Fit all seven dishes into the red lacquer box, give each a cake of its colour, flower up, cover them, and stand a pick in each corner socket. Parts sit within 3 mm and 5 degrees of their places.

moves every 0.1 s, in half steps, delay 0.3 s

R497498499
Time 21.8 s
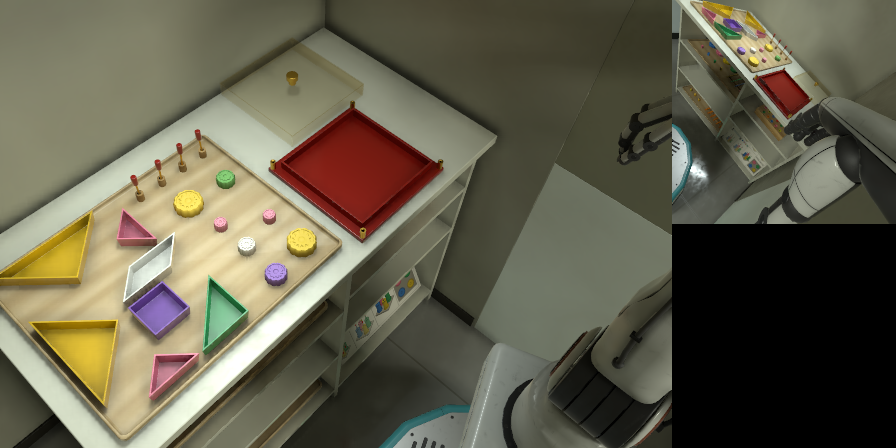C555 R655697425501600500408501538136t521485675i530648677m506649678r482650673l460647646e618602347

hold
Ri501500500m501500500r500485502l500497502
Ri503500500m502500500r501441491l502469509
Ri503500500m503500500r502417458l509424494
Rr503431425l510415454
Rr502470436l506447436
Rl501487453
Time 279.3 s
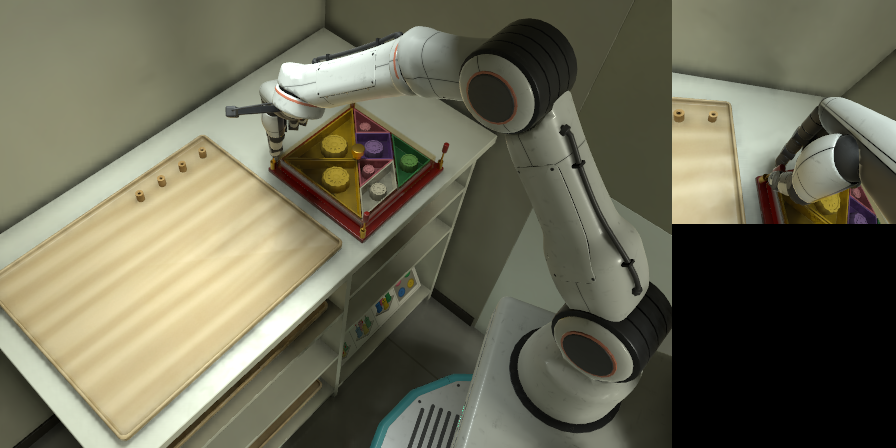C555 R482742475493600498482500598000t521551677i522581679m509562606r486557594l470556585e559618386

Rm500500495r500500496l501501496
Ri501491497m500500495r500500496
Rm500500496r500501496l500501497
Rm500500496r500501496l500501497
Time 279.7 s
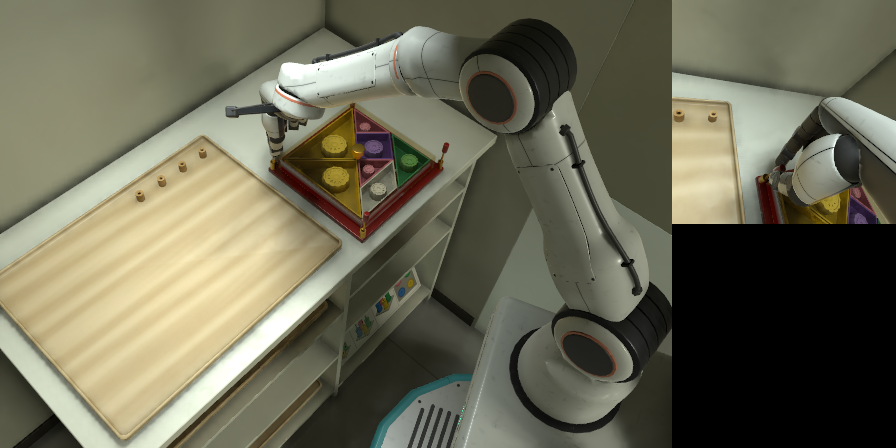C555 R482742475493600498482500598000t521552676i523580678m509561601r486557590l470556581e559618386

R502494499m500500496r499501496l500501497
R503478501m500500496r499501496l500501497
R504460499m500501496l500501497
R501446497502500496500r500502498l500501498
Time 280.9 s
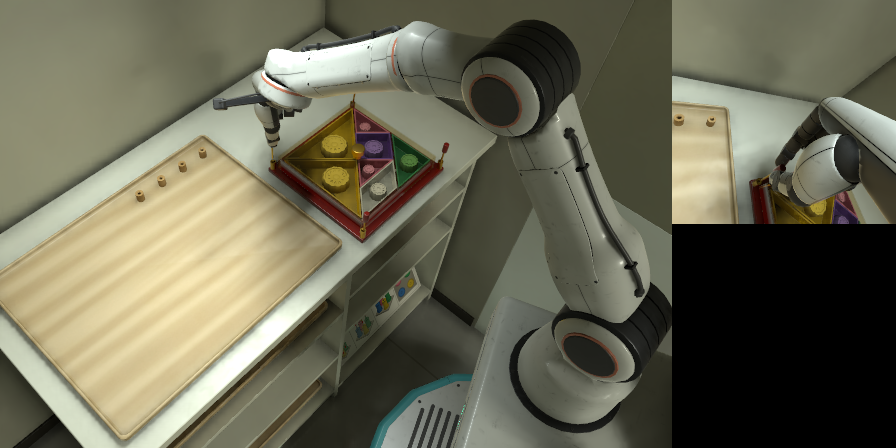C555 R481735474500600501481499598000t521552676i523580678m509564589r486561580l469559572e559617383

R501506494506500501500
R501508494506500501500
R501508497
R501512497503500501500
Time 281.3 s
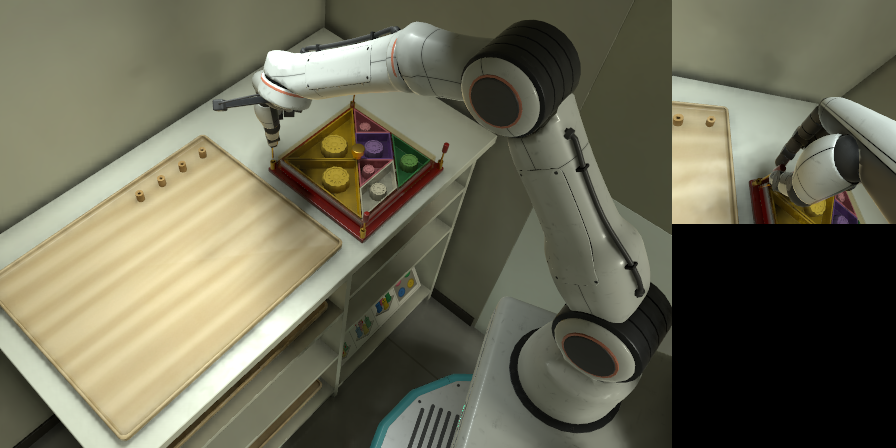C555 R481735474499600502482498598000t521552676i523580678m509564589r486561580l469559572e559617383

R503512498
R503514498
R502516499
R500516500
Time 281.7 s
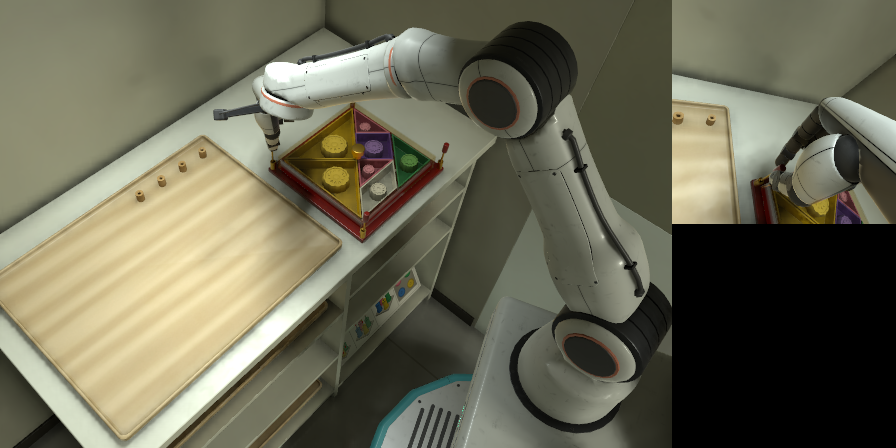C555 R481737474499600505482495598000t521552676i523580678m509564589r486561580l469559572e558617383

R502514499
hold
R502500499
hold
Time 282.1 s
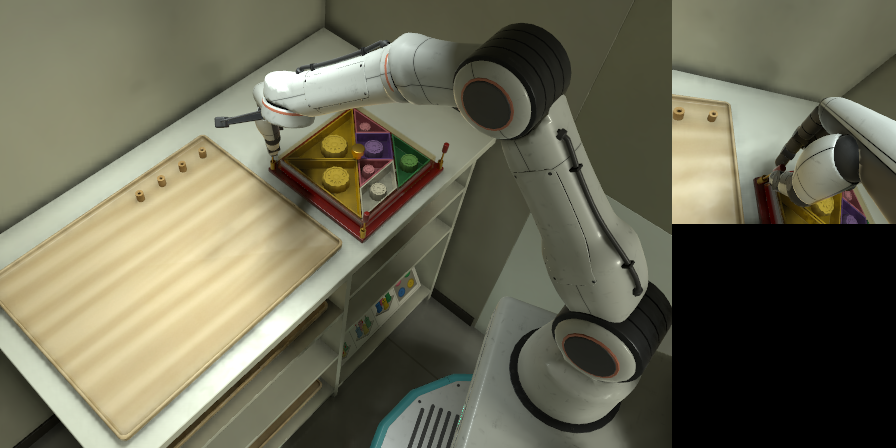C555 R481741474499600505481495598000t521552676i523580678m509564589r486561580l469559572e557619384

hold
Rt502507498i501493498
Rt500502499i500498499
Rt500499500i500501500
Rt500499500i500501500
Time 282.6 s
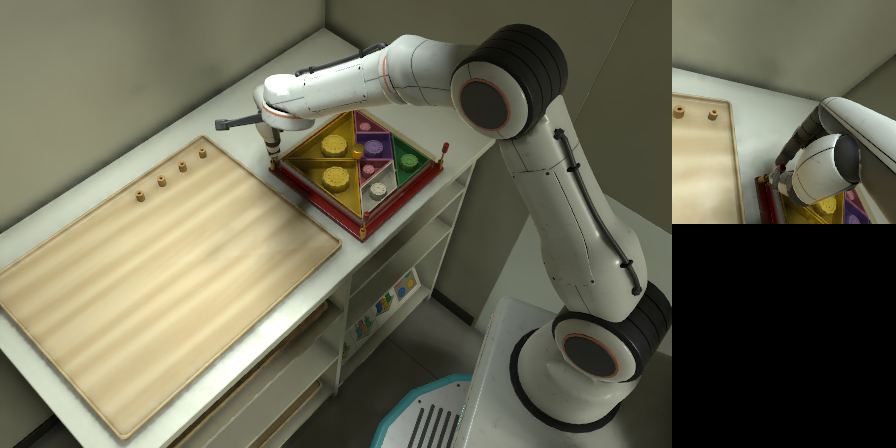C555 R481742474499600505481495598000t521552676i523580678m509564589r486561580l469559572e556619384

Rt500498500i500502500
Rt500498500i500502500
Rt500494500i499507500m500499502r500499502l500499502
Rt500489500i498512500m500500503r500498506
Rt500485500i498516500m500498510r500498505l501497507
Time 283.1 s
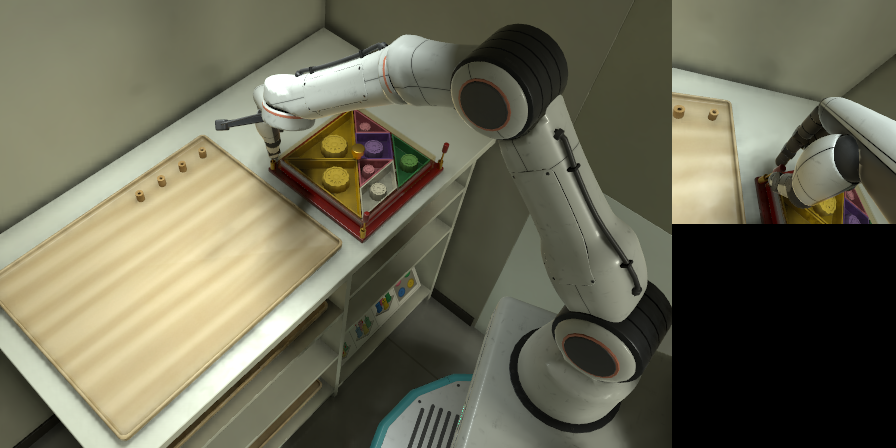C555 R481742474499600505481495598002t521549676i523582678m509564589r486561580l469559572e556619384

Rt500483500i499517500m500499506r500498509l501499505
Rt500482500i500517500m499499510l501499503
Rt500484500i500515500m499500507r500499506l500500502
Rt500491500m500500507l500500502
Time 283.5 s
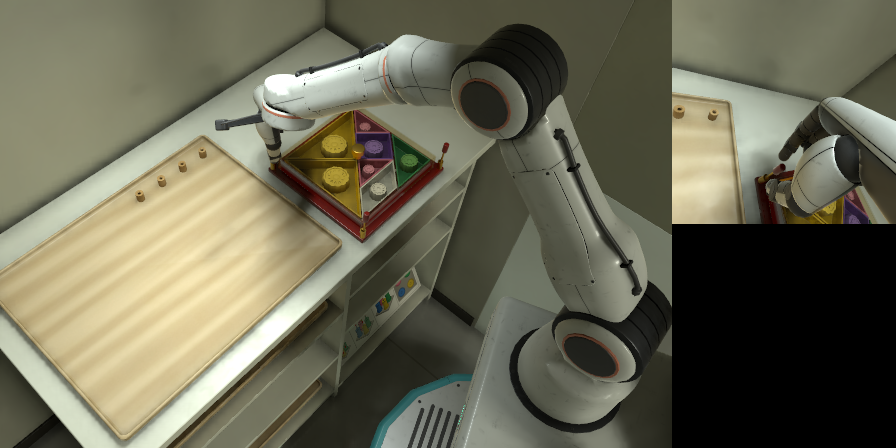C555 R481742474499600505481495598026t521533676i521600678m509562597r486558587l469556578e556619384

Rt500496500r500500502l500500502
Rl501500502
Rr500500501l501500502
Rl500500502
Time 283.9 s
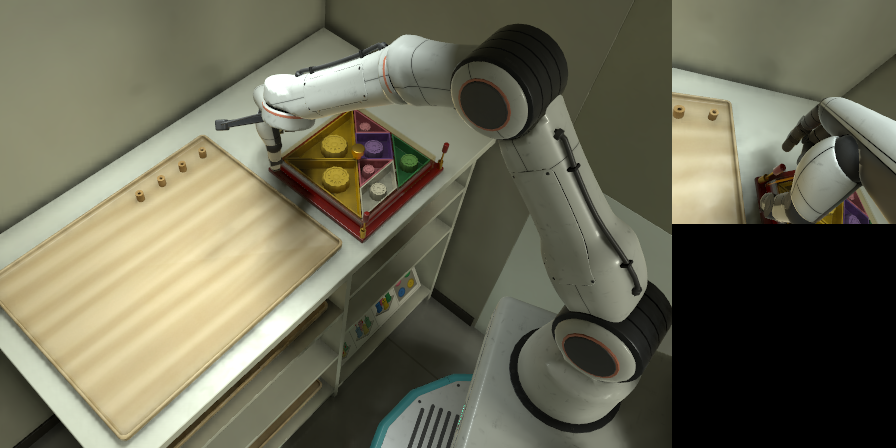C555 R481742474499600505481495598048t521519676i521614678m509562604r486557592l469556580e556619384

Rl500500502
R502494499l500499502
R502476499
R501458502
R499442516497500499500
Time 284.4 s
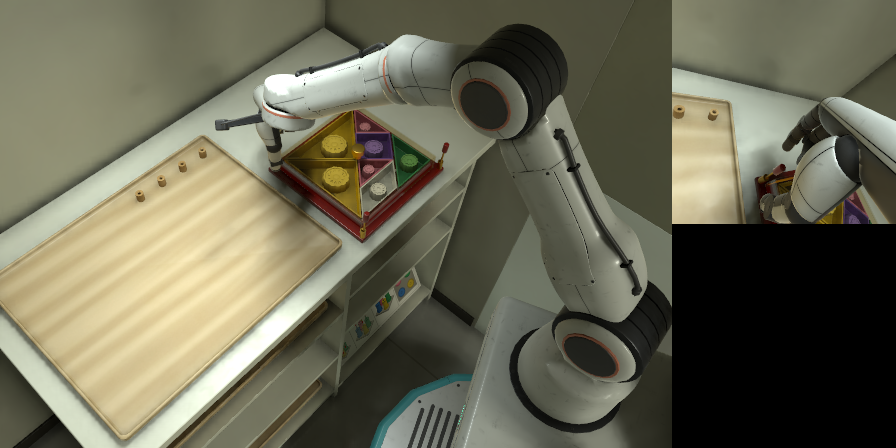C555 R481742474499600505481495598049t521518676i521614678m509562605r486557594l469556584e557619384

R497438534
R493452561497500499500
R491472579496500498500
R489482586494500499500
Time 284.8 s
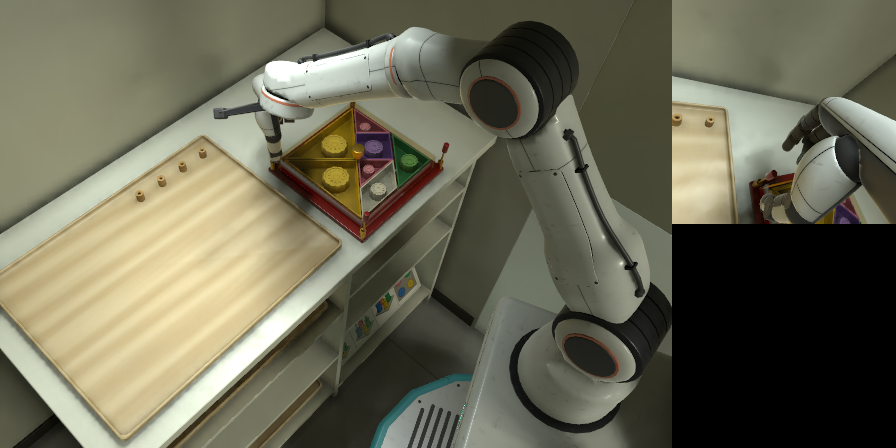C555 R480732476499600504482495598049t521518676i521614678m509562605r486557594l469555584e559616383

R491480582
R495482562498500501500
R496488544
R498492521
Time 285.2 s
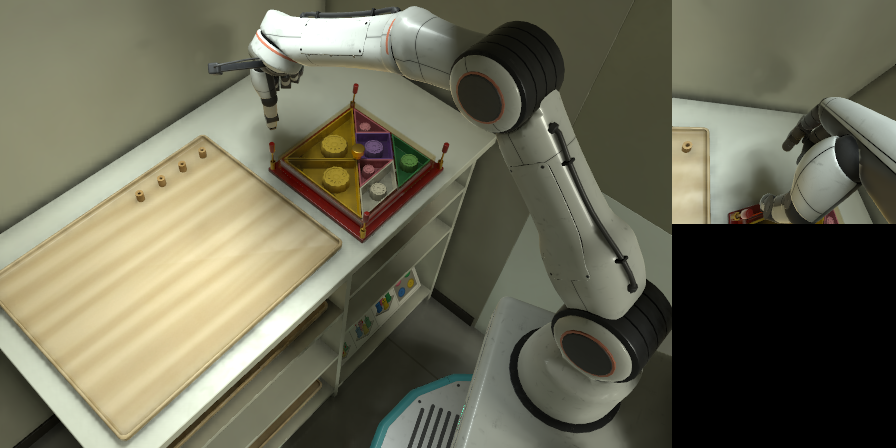C555 R478727493501600501482500598049t521518676i521614678m509562605r486557594l469555584e556625393

R502496506
hold
hold
R501498497
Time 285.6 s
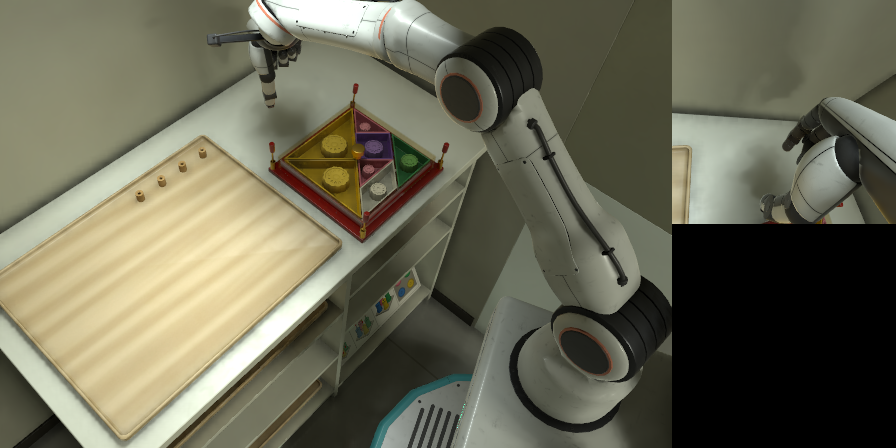C555 R477725501501600499482501598049t521518676i521614678m509562605r486557594l469555584e555629397

hold
hold
hold
hold
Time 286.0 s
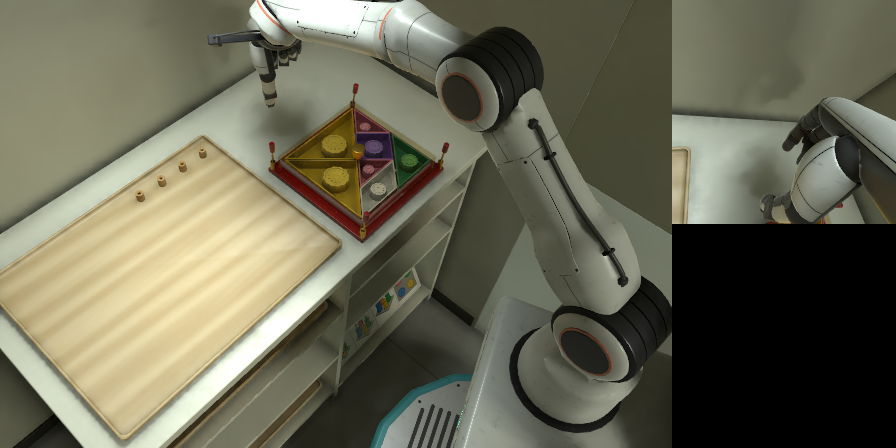C555 R477725501500600500482500598049t521518676i521614678m509562605r486557594l469555584e555629396

hold
hold
hold
hold
